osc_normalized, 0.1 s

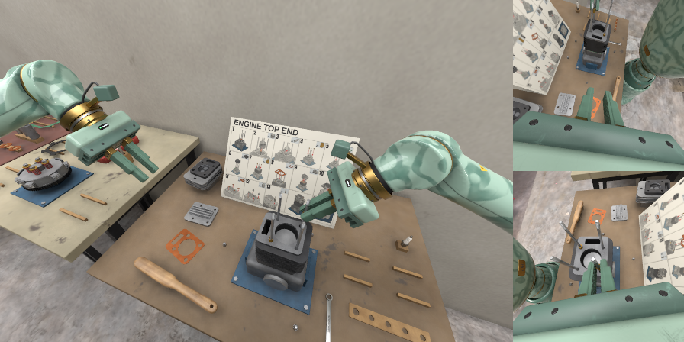R 426 -107 235, 8 67 -74, 100 -10 1, 9. L 480 230 302, -22 -63 -74, -94 33 0, 19. Base. Head 0 41. Camera 181 0 568, 75 0 -66, 0 -100 0

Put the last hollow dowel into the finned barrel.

[-0.002, 0.002, -0.034, 0.000, 0.000, 0.000, 1.00, 0.000, 0.000, 0.000, 0.000, 0.000, 0.000, 0.66, 0.000, 0.000, 0.000, 0.000, 0.000]
